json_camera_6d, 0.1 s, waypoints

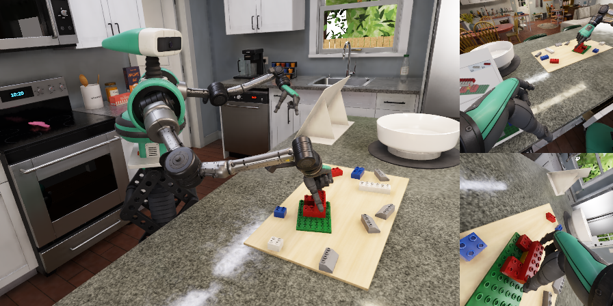R 272 138 960, 35 90 26, 27 -37 89, 64, tips 11 -8 124, 13 97 124, 7 45 62, -10 43 56, -22 42 51. L 269 -197 1507, -25 97 -3, -75 -18 64, 72, tips 15 12 123, 16 -106 124, 6 -43 75, -10 -40 67, -21 -39 59. Base. Camera 1468, -7 -93 -36
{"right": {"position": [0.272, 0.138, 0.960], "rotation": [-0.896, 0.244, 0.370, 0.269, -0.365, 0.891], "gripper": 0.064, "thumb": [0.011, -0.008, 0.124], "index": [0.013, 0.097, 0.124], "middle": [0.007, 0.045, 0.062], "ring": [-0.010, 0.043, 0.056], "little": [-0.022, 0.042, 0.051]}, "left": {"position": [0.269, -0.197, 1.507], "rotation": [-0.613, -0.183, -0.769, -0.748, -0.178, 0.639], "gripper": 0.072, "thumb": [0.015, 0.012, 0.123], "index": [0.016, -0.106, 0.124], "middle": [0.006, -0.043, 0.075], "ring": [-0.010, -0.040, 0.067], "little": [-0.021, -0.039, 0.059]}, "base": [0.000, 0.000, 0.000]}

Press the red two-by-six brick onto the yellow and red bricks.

{"right": {"position": [0.274, 0.147, 0.963], "rotation": [-0.905, 0.234, 0.355, 0.261, -0.352, 0.899], "gripper": 0.048, "thumb": [0.017, 0.044, 0.123], "index": [0.018, 0.045, 0.117], "middle": [0.007, 0.045, 0.063], "ring": [-0.010, 0.043, 0.056], "little": [-0.021, 0.041, 0.051]}, "left": {"position": [0.273, -0.195, 1.505], "rotation": [-0.610, -0.184, -0.771, -0.749, -0.183, 0.637], "gripper": 0.071, "thumb": [0.015, 0.012, 0.123], "index": [0.016, -0.106, 0.124], "middle": [0.006, -0.043, 0.075], "ring": [-0.010, -0.040, 0.066], "little": [-0.022, -0.038, 0.060]}, "base": [0.000, 0.000, 0.000]}
